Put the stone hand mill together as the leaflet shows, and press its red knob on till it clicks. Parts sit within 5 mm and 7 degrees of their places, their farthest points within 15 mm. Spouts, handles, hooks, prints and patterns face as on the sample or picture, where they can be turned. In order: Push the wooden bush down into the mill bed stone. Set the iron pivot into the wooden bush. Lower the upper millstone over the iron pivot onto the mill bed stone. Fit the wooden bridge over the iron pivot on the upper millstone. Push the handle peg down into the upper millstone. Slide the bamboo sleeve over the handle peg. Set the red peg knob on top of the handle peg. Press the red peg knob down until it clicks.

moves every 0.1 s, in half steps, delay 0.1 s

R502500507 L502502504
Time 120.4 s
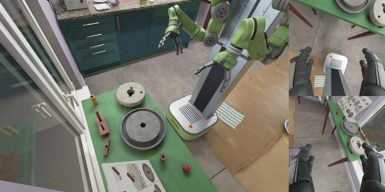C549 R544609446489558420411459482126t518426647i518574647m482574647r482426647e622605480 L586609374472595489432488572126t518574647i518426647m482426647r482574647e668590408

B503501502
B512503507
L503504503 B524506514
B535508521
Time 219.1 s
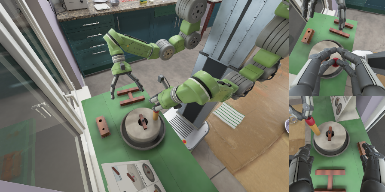C549 R480618359523576440406500465126t519426647i518574646m482574646r482426646e530599426 L514612340460581543575501566000t518506647i518493648m482487648r482507647e598595349

Lm500508499r500499500
hold
Lt500495498i500508497m500507497r500493498
Li500509496m500507497r500492497
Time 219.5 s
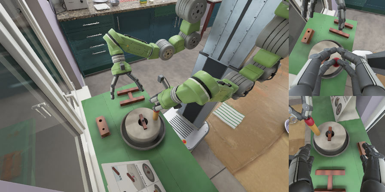C549 R480618359523576440406500465126t519426647i518574646m482574646r482426646e530599426 L514612340460581544575501566000t518506647i518493648m482490648r482509647e598595349

Lt500495498i500508496
L504518502
L504516505m500508497
L504514505
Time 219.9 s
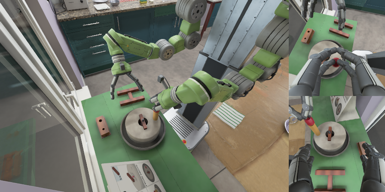C549 R480618359523576440406500465126t519426647i518574646m482574646r482426646e530599426 L514612340460581544575501566000t518506647i518494647m482489647r482508647e598595349

L504510502i500507497
L504504502t500496498
L503496500
L501482502i500506497
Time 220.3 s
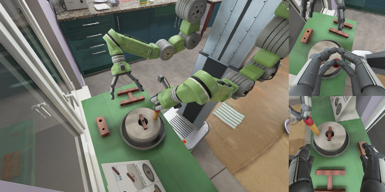C549 R480618358523576440406500465126t519426647i518574646m482574646r482426646e530599426 L514612340461581544575501566000t518506647i518494647m482492646r482505646e598595349

L501468502
L504470502
L504480502t500497498
L504490502i500506497
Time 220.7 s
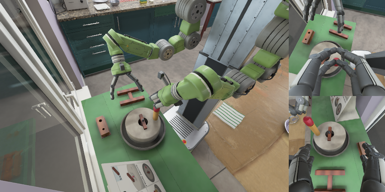C549 R480618358523577440406500465126t519426647i518574646m482574646r482426646e531599426 L514607340461581544575500566000t518506647i518494647m482492646r482505646e598591349

hold
hold
Lt500497498
L502498499i500504498m500503499r500497499
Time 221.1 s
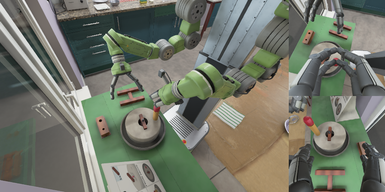C549 R480618358523576440406500465126t519426647i518574646m482574646r482426646e531599426 L514606341461581544575500566000t518506647i518494647m482492646r482505646e598591349

L508496494t500507500i500494500m500494500r500506500
L516492485t500526502i500475502m500477502r500524502
L528488474t500532501i500463501m500467501r500536501
L538486464t500529499i500468499m500472500r500531500
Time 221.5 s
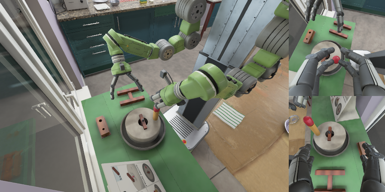C549 R480618358523576440406500465126t519426647i518574646m482574646r482426646e531599426 L516605338461581544575500566027t518523648i518480648m482479648r482518647e598590349

L541482458i500482498
L538484458t500506499
L527488469i500498500
L515494483500500500500
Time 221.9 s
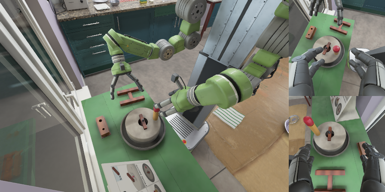C549 R480618358523576440406500465126t519426647i518574646m482574646r482426646e531599426 L524602329460581544575500567072t518544646i518456647m482458647r482543647e600589346

L506498495i500501500
Lt500499500
hold
hold
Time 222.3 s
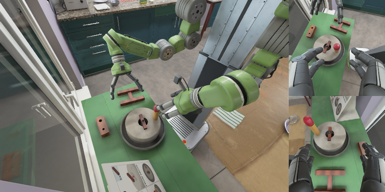C549 R480618358523576440406500465126t519426647i518574646m482574646r482426646e531599426 L525602328460580544575500567072t518544646i518456647m482457647r482543647e601589345

hold
hold
hold
hold
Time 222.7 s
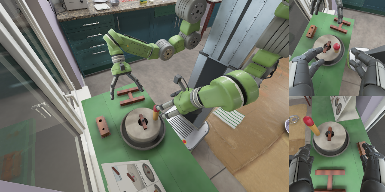C549 R480618358523577440406500465126t519426647i518574646m482574646r482426646e531599426 L525602328460581544575500567071t518543646i518456647m482457647r482543647e601589345

hold
hold
hold
hold
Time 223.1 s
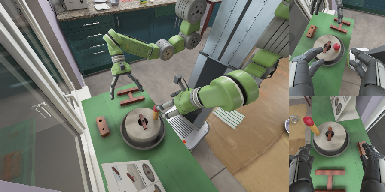C549 R480618358523577440406500465126t519426647i518574646m482574646r482426646e531599426 L525602328460581544575500567071t518543646i518456647m482457647r482543647e601589345

done
